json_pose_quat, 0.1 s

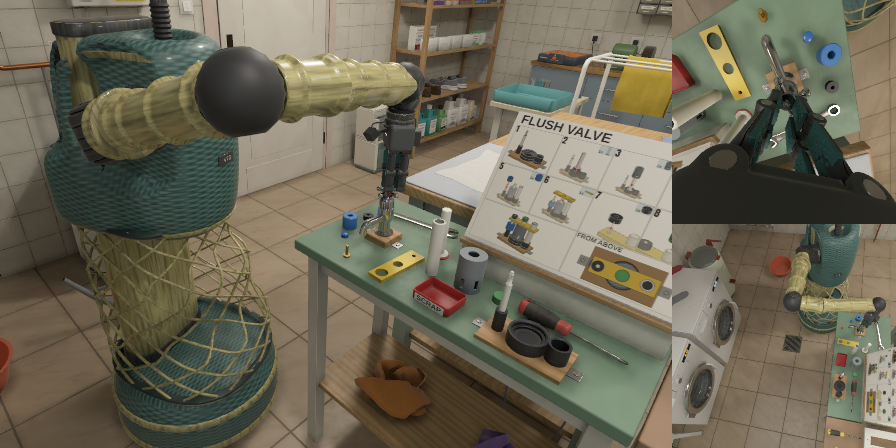R 627 75 160, 0 0 -100, -49 87 0, 17. Camera 880 -894 587, -33 81 -48, 92 40 3
{"arm": {"position": [0.627, 0.075, 0.160], "rotation": [0.000, -0.254, 0.967, 0.000], "gripper": 0.017}}

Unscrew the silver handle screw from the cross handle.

{"arm": {"position": [0.629, 0.070, 0.160], "rotation": [0.000, -0.025, 1.000, 0.000]}}
